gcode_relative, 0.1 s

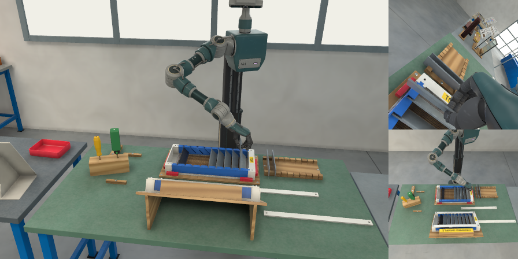R 503 -167 118, 10 4 -99, 33 94 7, 0, tips 15 33 124, 19 45 118, 5 45 117, -13 68 122, -28 70 109. Base. Camera 1876 -787 926, -87 23 -43, 26 97 0

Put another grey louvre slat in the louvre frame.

G91 G1 X-7.5 Y-22.0 Z0.5 A2.2 B-1.2 C0.4 S0.6
